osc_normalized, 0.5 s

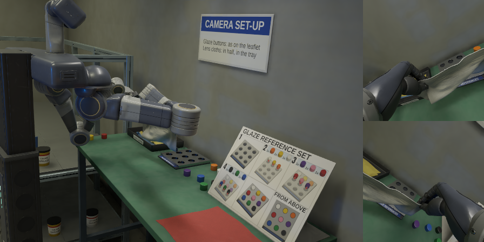R 510 -105 198, 24 8 -97, 97 -2 24, 0, tips 14 46 124, 25 49 125, 6 52 127, -10 43 56, -22 42 51. L 511 101 186, 24 -8 -97, -97 -2 -24, 0, tips 15 -42 125, 25 -49 125, 6 -50 125, -10 -43 56, -22 -42 51. Base. Camera -404 -1237 627, 62 74 -26, 78 -63 6

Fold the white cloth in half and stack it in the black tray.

[0.000, 0.010, 0.001, 0.000, 0.000, 0.000, 1.00, 0.000, 0.000, 0.000, 0.000, 0.000, 0.000, 0.000, 0.000, 0.000, 0.000, 0.000, 0.000, 0.000, 0.000, 0.000, 0.000, 0.010, -0.001, 0.000, 0.000, 0.000, 1.00, 0.000, 0.000, 0.000, 0.000, 0.000, 0.000, 0.000, 0.000, 0.000, 0.000, 0.000, 0.000, 0.000, 0.000, 0.000, 0.159, 0.583, 0.096]
